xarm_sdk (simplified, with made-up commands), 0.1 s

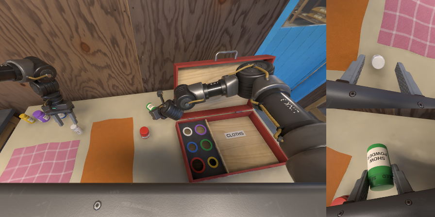R 526 50 101, 51 43 -74, 62 -78 -2, 43. L 440 501 112, -37 -6 -93, -16 99 0, 61. Base. Head 0 54. Camera 124 0 675, 59 0 -81, 0 -100 0
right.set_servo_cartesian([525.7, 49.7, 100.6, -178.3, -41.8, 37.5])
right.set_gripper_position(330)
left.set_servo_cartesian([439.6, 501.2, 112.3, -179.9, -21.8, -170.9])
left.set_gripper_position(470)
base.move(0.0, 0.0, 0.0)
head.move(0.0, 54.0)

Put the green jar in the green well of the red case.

right.set_servo_cartesian([500.2, 20.0, 118.7, -177.9, -31.4, 36.3])
right.set_gripper_position(257)
left.set_servo_cartesian([439.4, 501.2, 112.2, -179.9, -21.8, -170.9])
base.move(0.1, 0.0, 0.0)
